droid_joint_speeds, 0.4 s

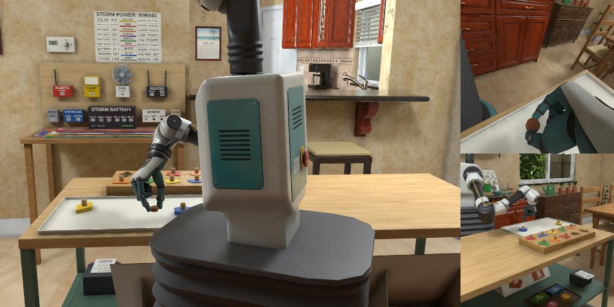R joints 11 54 121 97 -89 -19, 361 -252 58, -33 19 -93, 49 87 0, 9, tips 15 29 124, 16 63 126, 7 44 67, -10 40 59, -21 40 53. Torso joints 283. Base. Camera -231 794 461, 32 -92 -21, -94 -33 2

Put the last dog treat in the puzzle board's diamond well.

[-0.01, 0.45, -0.30, 0.03, 0.61, 0.40, 1.00, 0.000, 0.004, 0.000, 0.000, 0.000, 0.000, 0.000, 0.003, -0.002, -0.002, 0.004, -0.003, -0.001, 0.002, 0.000, 0.000, 0.000, 0.000, 0.000]
